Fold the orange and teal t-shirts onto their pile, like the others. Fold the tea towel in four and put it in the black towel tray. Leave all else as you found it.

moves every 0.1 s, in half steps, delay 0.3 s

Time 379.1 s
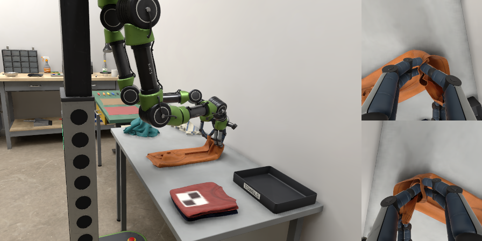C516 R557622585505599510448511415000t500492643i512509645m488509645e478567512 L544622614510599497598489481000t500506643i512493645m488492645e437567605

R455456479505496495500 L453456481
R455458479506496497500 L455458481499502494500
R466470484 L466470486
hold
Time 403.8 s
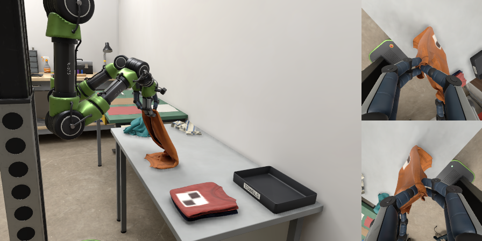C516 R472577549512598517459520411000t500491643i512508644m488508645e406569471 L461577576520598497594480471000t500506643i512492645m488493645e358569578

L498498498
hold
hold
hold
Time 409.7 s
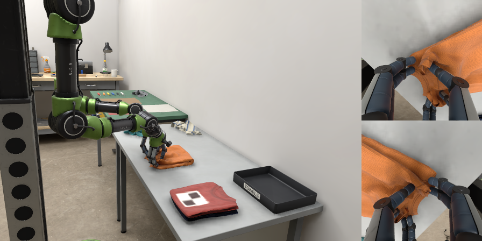C516 R480637552503600507442508419028t500476645i512522646m488522646e408569473 L470637580507600497599493488027t500523646i512479647m488479646e363569579

R493498491t500495500i500505500m500505500 L488500499t500506500i500494500m500494500
R493498491 Li500496500m500496500
R495502495 L494500499
R496504497 L496502500
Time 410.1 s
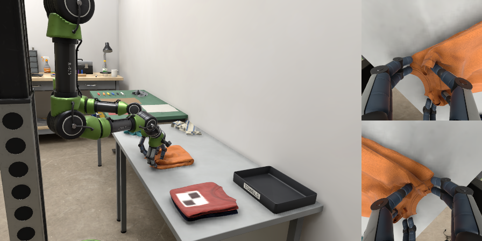C516 R480637551503600507442508419038t500471646i512527646m488527646e407569472 L469637580507600497599493488038t500528646i512473647m488473647e362569578

R498506498 L498506500
R498508500 L498508500
hold
hold
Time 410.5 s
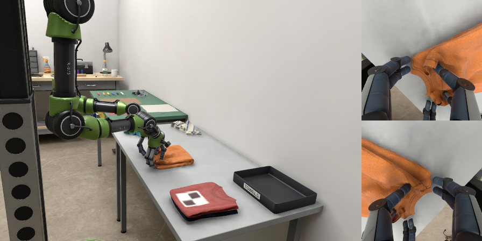C516 R479637550503600507442508419045t500468646i512530646m488531647e406569471 L468637580507600497599493488046t500532646i512469647m488469647e361569578

hold
hold
R498502498 L498502500
R498504498 L498504500
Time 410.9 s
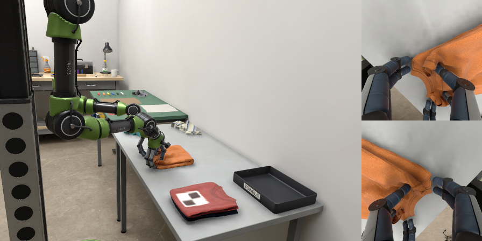C516 R479638550503600507442508419045t500468646i512531646m488531647e406569472 L468638580507600497599493488046t500532646i512469647m488469647e361569578

R498506498 L498508500
R500508500t500501500 Lt500499500i500501500
Rt500505499i500497500m500497500 L500506498t500495499i500504499m500503499
R502504502t500503500 L502504498t500496500i500504500m500503500
R500504502t500503500 L504504498t500497500
R500502504t500509498i500493499m500493499 L504504500t500491498i500506499m500507499
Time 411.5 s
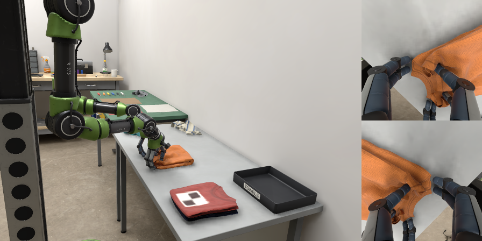C516 R479639550503600507442508419045t500468646i512531646m488531647e407569472 L467639580507600497599492488046t500532646i512469647m488469647e361569578

R500502504t500515496i500489497m500489497 L504504500t500484495i500511497m500512497
R502502504t500516495i500488497m500488497 L504504500t500484495i500512497m500513497
R502502504t500513497i500490498m500490498 Lt500488497i500510498m500510498
R502502504t500509498i500492499m500492499 L502502498t500492499i500508499m500507499
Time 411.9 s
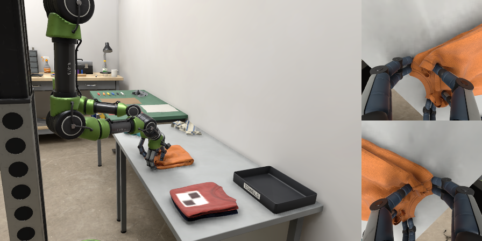C516 R479639551503600508442508419037t500473645i512527646m488527646e407569472 L468639580508600497599492488037t500528645i512474646m488473646e362569578

R502500504i500494499m500494499 L502502498t500494499i500506499m500505499
R502500504t500504500i500496500 L504502498t500495500m500504500
R503500506t500501501m500498500 L504502500t500498500i500502500
R503500506t500502500m500497500 L504500500t500497500i500503500m500503500
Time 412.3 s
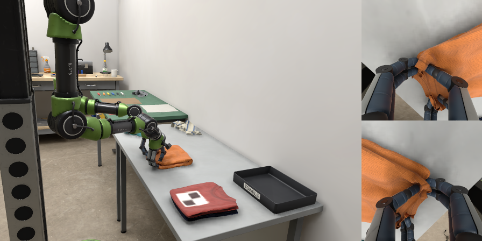C516 R480639551503600507442508419009t500488641i512514644m488514644e408569473 L469639580507600497599492488009t500512641i512486644m488486643e363569578

R503500506t500502500i500497500 L504502500
R503502506t500504499i500496499m500495499 L506502499t500496499i500504499m500504499
Rt500506498i500494498m500493498 L506502497t500494498i500507498m500506498
R502502504t500507498i500493498m500493498 L506502497t500494498
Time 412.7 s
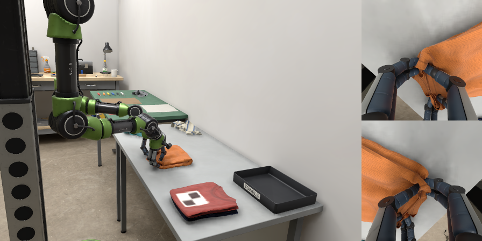C516 R480639552503600507442508419005t500490641i512512644m488513644e409569474 L470639580507600497599493488004t500510641i512488644m488489644e364569579

R502502504m500493498 L506502497t500494498i500507498m500506499
Rt500506498i500493498m500493498 Lt500494498i500507498
Rt500507498m500492498
Lt500493498i500508498m500507498
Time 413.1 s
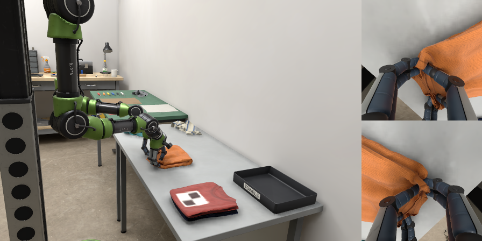C516 R481639553503600507442508419001t500492641i512510644m488511644e409569474 L471639580507600497599493488001t500508641i512489644m488490644e365569579

Ri500492497
Rt500508497m500491497 L500502500
Ri500491497 Lt500492497i500509496m500508497
R500502500
hold
Rm500491496
hold
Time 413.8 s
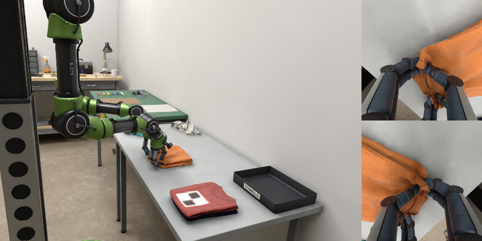C516 R481639553503600507442508419000t500493642i512510645m488510645e410569475 L472639580507600497599493488000t500508642i512490645m488491645e365569579

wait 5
R502486502 L498486498
R504468502502500500500 L498468498500500498500
R506452503504500500500 L498454498500500496500
R506442503t500509496 L498442498
R506434501504498498500 L500434500497502494500
R510428503506496497500i500491496 L504426503497504494500
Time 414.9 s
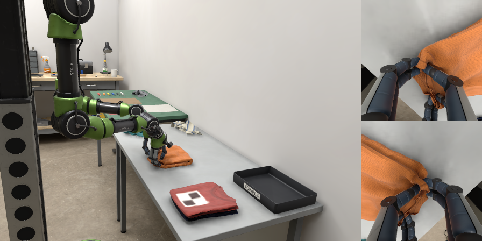C516 R482638554503600507442508419000t500493642i512510645m488510645e410569475 L471638580507600497599493488000t500508642i512490645m488491645e365569579

R512422503506494497500 L509422507497506494500
R515420504506494497500 L511420509499506494500
R515418504506494497500 L513418507499506494500
R513422505506494497500 L513422507499506494500
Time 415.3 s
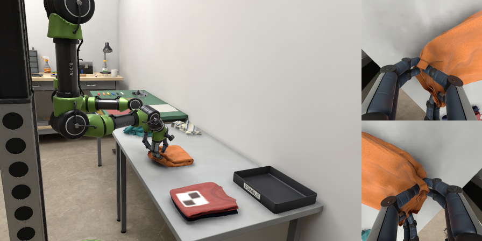C516 R483628554504599510443510418000t500493642i512510645m488510645e409569474 L472629580510599496599490487000t500508642i512490645m488491645e363569578

R508442503504496498500 L509442505t500491496
R504464502
L500486500
hold
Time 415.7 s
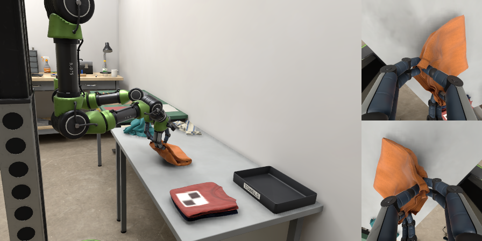C516 R485616555505599513446513417000t500493642i512510645m488510645e409569475 L474616581513599495598486484000t500508642i512490645m488491645e363569578

hold
hold
R502476502500498498500 L502474502502502498500
R506452503502494496500 L506450503502504496500
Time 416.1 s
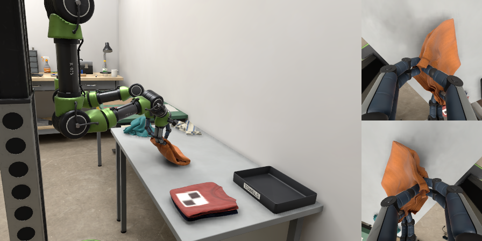C516 R486612555505599514447515417000t500493642i512510645m488510645e410569475 L475612581514599495598486483000t500508642i512490645m488491645e364569578

R511430505501492494500 L511428505503508496500
R511422505501490492500 L511420505503508494500
R502420500501490494500 L502420500503510496500
R491422495502490496500 L491424495504510498500
R481424492500490498500 L481424492502510500500
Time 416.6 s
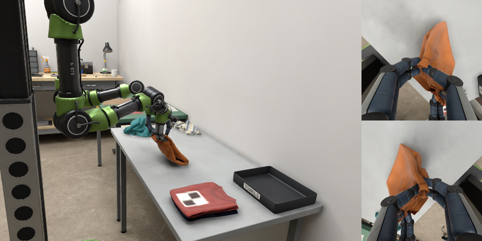C516 R487607556507599514449516416000t500493642i512510645m488510645e411569476 L476607582515599495597484482000t500508642i512490645m488491645e365569579

R475426489500492498500 L475426489502510500500
R466430486500494498500 L466430486502508498500
R457436481502496496500 L459436481503506496500
R451440478502496496500i500491497 L451440478
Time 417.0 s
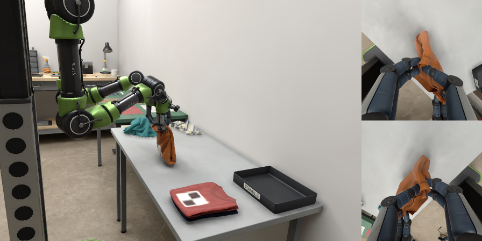C516 R487595556509598515454518413000t500493642i512510645m488510645e412569477 L475595582517599496596483476000t500507642i512490645m488491645e367569579

R447444476501496494500 L447444476503502496500
R449456478 L447456478502502496500
R451470480 L451470480502502498500
R453480479500496500500 L453482479500504500500
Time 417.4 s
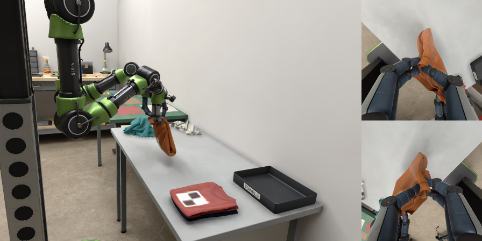C516 R482585553510598516457519412000t500493642i512509645m488510645e410569476 L470585579518598497594481473000t500507642i512490645m488491645e365569579

R455486481i500491496 L455486481
R466490486 L468490486
R479494490
L489498495
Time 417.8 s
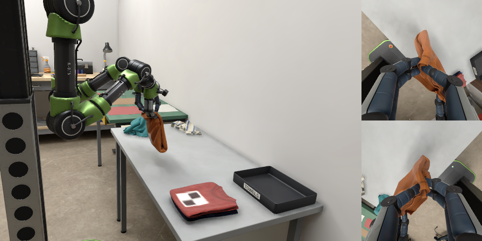C516 R474579550512598517458520411000t500493642i512509645m488510645e407569472 L462579576520598498594480471000t500507642i512490645m488491645e359569578

L496498498
hold
hold
hold
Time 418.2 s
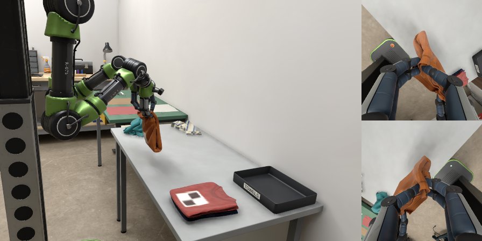C516 R470578548511598517459520411000t500493642i512509645m488510645e404569469 L459578574520598497593480470000t500507642i512490645m488491645e356569578

hold
R498498500500500498500
hold
hold
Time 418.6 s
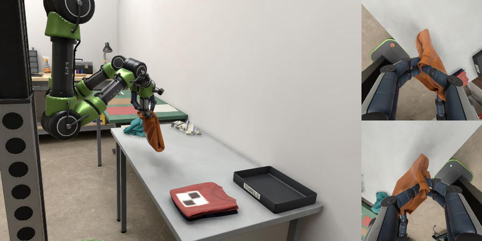C516 R470578548511598517459520411000t500493642i512509645m488510645e404569469 L459578574520598497594481470000t500507642i512490645m488491645e356569578

hold
hold
hold
hold
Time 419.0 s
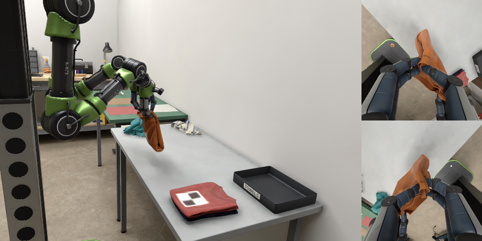C516 R470578548512598516460520411000t500493642i512509645m488510645e404569469 L459578574520598497594481470000t500507642i512490645m488491645e356569578

hold
hold
hold
hold
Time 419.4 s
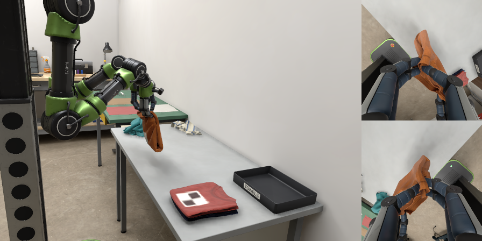C516 R470578548512598516460520411000t500493642i512509645m488510645e404569469 L459578574520598497594481470000t500507642i512490645m488491645e356569578

hold
hold
hold
B500498500
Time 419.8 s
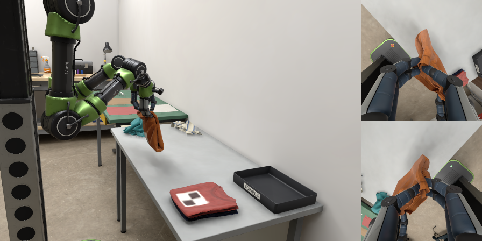C516 R470578548512598516460520411000t500493642i512509645m488510645e404569469 L459578574520598497594481470000t500507642i512490645m488491645e356569578

B500492500
B500483500
B500473500
L501498490502500500500 B500464500
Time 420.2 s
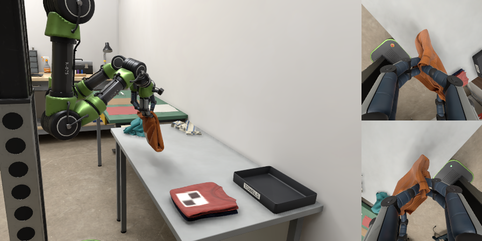C516 R470578548512598516460520411000t500493642i512509645m488510645e404569469 L459578574520598497593481470000t500507642i512490645m488491645e356569578

B500455500
B500448500
L500500496 B500442499
B500438499
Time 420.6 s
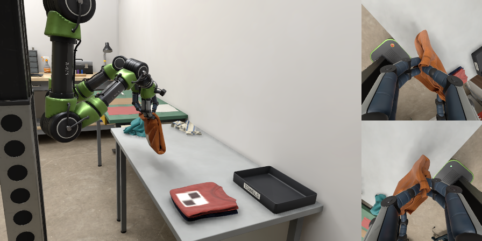C516 R474578540512598516460520411000t500493642i512509645m488510645e408569460 L462578566520598497593480470000t500507642i512490645m488491645e360569569

B500434500
B500431500
B500429500
B500429499
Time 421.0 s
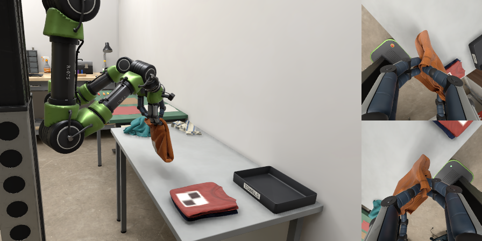C516 R484578518512598516459520411000t500493642i512509645m488510645e418569438 L472578544520598498593480470000t500507642i512490645m488491645e369569548

B500431500
B500434500
B500438500
B500443499
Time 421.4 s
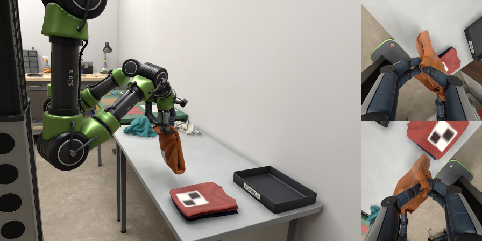C516 R495578491512598516459520411000t500493642i512509645m488510645e429569412 L484578517520598498593481470000t500507642i512490645m488491645e381569522

B500449499
B500456500
B500464500
B500474500
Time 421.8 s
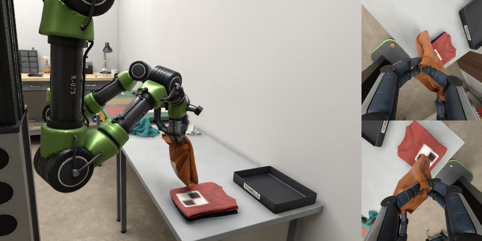C516 R506578467512598517459520411000t500493642i512509645m488510645e440569388 L495578493520598498593481470000t500507642i512490645m488491645e392569498

B500483500
hold
hold
hold
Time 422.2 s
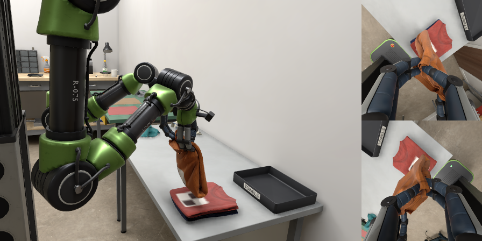C516 R512578452512598517459520411000t500493642i512509645m488510645e446569374 L501578478520598498593481470000t500507642i512490645m488491645e398569484

hold
hold
hold
hold
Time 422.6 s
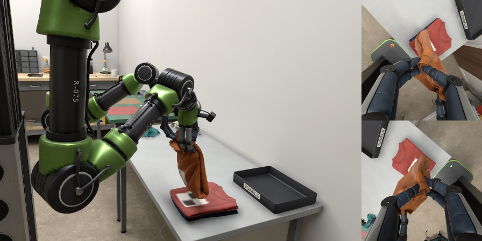C516 R513578452512598516459520411000t500493642i512509645m488510645e447569372 L501578478520598498593480470000t500507642i512490645m488491645e398569482

hold
hold
R479502490497496508500 L479500492495504507500
R461504480496492519500 L459502481490508515500
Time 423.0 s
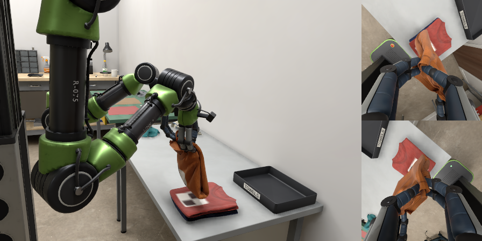C516 R513578451512598516459520411000t500493642i512509645m488510645e447569372 L501578477520598498593481470000t500507642i512490645m488491645e399569482

R448506470495488527500 L444504472484512522500
R442508467493486529500m500491496 L440506469483512524500
R446516470491488529500 L446514472485512524500
R455524475491490527500 L453524477487510524500
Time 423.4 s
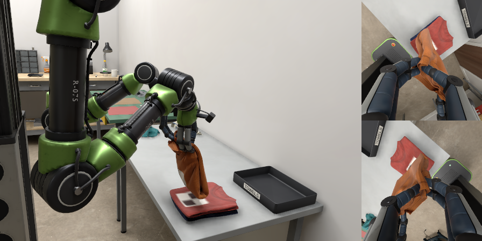C516 R511578451509598516460518410000t500493642i512509645m488510645e446568372 L499578477517598496593482469000t500507642i512490645m488491645e398569482

R462532482489492525500 L462532482489508524500
R468536486491492523500 L466536486489506524500
R477536491492494517500 L476536489492506517500
R485536492 L485536494495504511500
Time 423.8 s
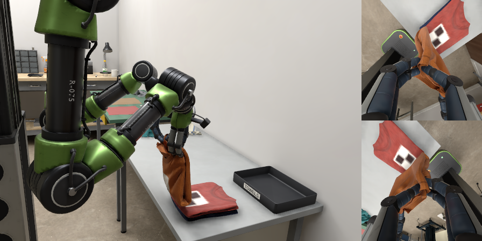C516 R502580446493599512464509407000t500493642i512509645m488509645e445568372 L491580472504599487593491464000t500507642i512490645m488491645e397568482

R491536495 L492536497
R496534497 L496534498
R498526498 L498524498
hold
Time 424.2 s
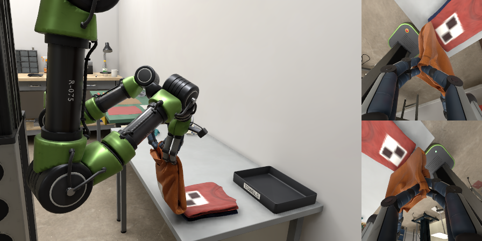C516 R498586444482598507467501406000t500493642i512509645m488509645e444568371 L487586470494598482592499462000t500507642i512490645m488491645e396568481

hold
L498502500
hold
hold
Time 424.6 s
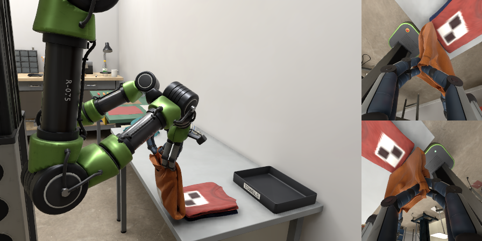C516 R498590444482598507467500406000t500493642i512509645m488509645e443568370 L486590470493598482592500461000t500507642i512490645m488491645e394568481

hold
R498498500
hold
R500500500 L500500500
R504506503 L504506503
R513512510 L513512509
R528512517500502502500 L528512517500498502500
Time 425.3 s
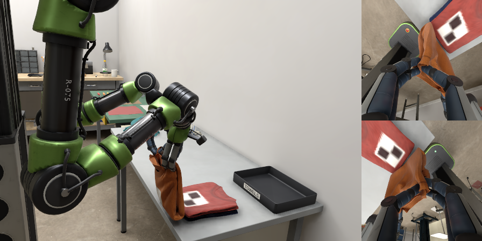C516 R498591444482598507467500406000t500493642i512509645m488509645e443568370 L486591470493598482592500461000t500507642i512490645m488491645e394568481

R545508523498502502500 L545508521498498504500
R555504526498502504500 L555504526
R562502529497502506500 L564502529499498506500
R574508533495504507500 L574508533499496508500
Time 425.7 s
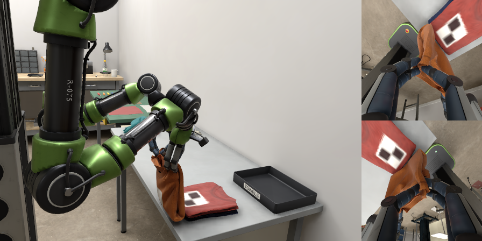C516 R500592445481598507466500406000t500493642i512509645m488509645e444568371 L489592472492598482592500462000t500507642i512490645m488491645e396568481

R585516538493506509500 L587516538499494510500
R596524541491506509500 L596524543499492512500
R600530542489508509500 L600530544500492514500i500509497
R598542543489508511500 L596542543498492516500
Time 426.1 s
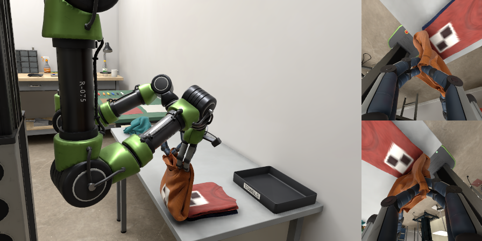C516 R510593450478597505465497406000t500493642i512509645m488509645e452569379 L499593476489597481593503463000t500507642i512490645m488491645e407569482

R594556541489510511500 L591556539498490516500
R587566538490510513500 L587566538498490516500i500510496m500508497
R581572537491510511500 L581572537498490514500
R570574530491510511500 L570574532498490514500
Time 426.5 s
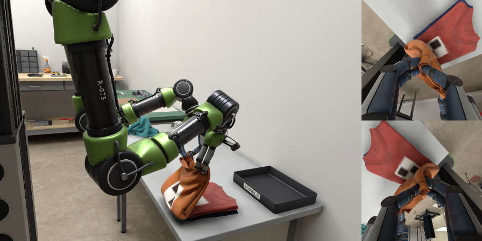C516 R526599457472596501462489408000t500493642i512509645m488509645e466568390 L514599483482596479594511467000t500507642i512490645m488491645e424568485

R557576525489510509500 L555576526500492514500
R547578521489508509500 L547578521502492514500
R540578517489508507500 L540578517502492514500
R532576514491508507500 L532576514501492512500
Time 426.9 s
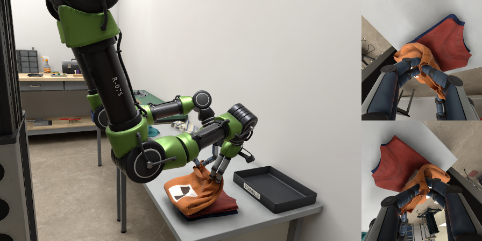C516 R538610462465594497458482411000t500493642i512509645m488509645e479565398 L526610488474594476594519471000t500507642i512490645m488491645e439565488

R523570509493506505500 L524570511501494508500
R513550505 L513550507500496504500
R506528501
L500510500
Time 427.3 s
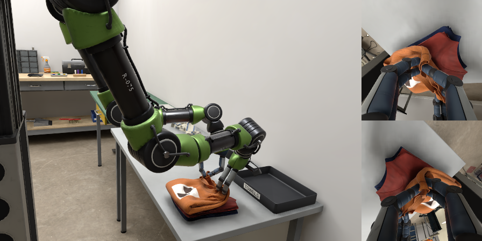C516 R544622465460591493456474414000t500493642i512509645m488509645e487561404 L533622491467591475593526475000t500507642i512490645m488491645e449561491

hold
hold
R498500500
hold
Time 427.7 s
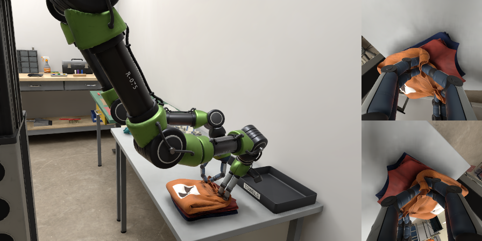C516 R546627466459591492455472415000t500493642i512509645m488509645e490559406 L534627492467591475593528476000t500507642i512490645m488491645e452559491

R502502502503502494500 L502504502503498496500
R506504503505502489500 L506504503505498489500
R511508505506502485500 L509508505506498485500
R511508505506502483500 L511508505508498483500
R508506503
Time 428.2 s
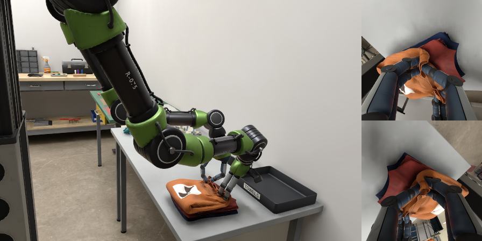C516 R546627466460591493455473415000t500493642i512509645m488509645e490559406 L535627492467591475593527477000t500507642i512490646m488491645e452559491

R504504502503500492500m500491497
hold
R502502500502500498500
L500502500
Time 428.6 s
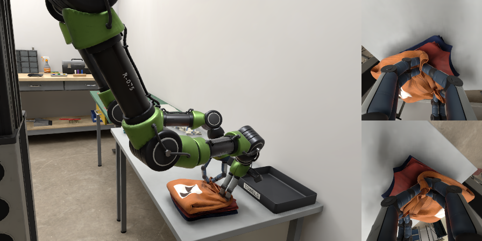C516 R548628467466594496452479415000t500493642i512509645m488509645e488560404 L536628493474594478595521479000t500507642i512490646m488491645e450560491

hold
hold
hold
hold
R500500500502500496500 L500502500503500494500
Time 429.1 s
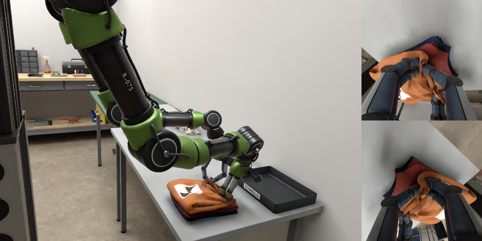C516 R548628467468595497451481415000t500493642i512509645m488509645e487561404 L537628493475595479596520479000t500507642i512490646m488491645e450561491

R500500502505500489500t500504499i500495498m500495498 L502502498505500487500t500496498i500506497m500504498
R500500504506502485500t500495501i500503500m500503500 L504502498506500483500t500505502i500498500m500496501
R501500506508502483500t500490503i500506501m500507501 L504502498508498481500t500510503i500494501m500492502
R503502506508502481500t500485503i500511501m500512501 L506502497508498481500t500515503i500489501m500487502
R505500507508502481500t500490502i500508501m500509502 L508502497508498483500t500510502i500493501m500491502
R509500507508502483500t500492500i500512500m500513501 L510502501508498483500t500508501i500489501m500487501
